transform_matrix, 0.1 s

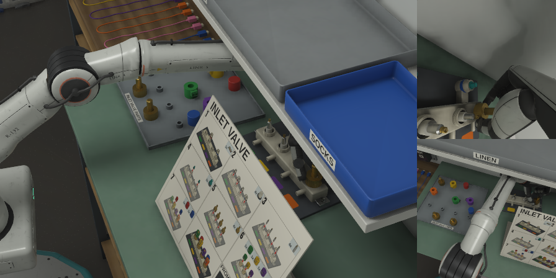R 839 -161 64, -21 -48 -85, 90 -44 3, 16, tips 20 40 176, 21 90 178, 10 64 89, -14 61 79, -31 59 73. Base. Camera 407 -1131 1130, 14 72 -68, 98 -22 -3
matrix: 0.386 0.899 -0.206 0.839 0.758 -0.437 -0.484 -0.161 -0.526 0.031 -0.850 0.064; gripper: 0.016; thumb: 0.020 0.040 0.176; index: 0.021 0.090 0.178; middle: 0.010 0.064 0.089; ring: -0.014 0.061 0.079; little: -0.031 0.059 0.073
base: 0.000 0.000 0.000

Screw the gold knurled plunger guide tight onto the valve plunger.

matrix: 0.546 0.798 -0.255 0.839 0.707 -0.603 -0.370 -0.161 -0.449 0.022 -0.893 0.063; gripper: 0.001; thumb: 0.023 0.058 0.172; index: 0.024 0.074 0.173; middle: 0.010 0.063 0.089; ring: -0.014 0.062 0.079; little: -0.030 0.059 0.073
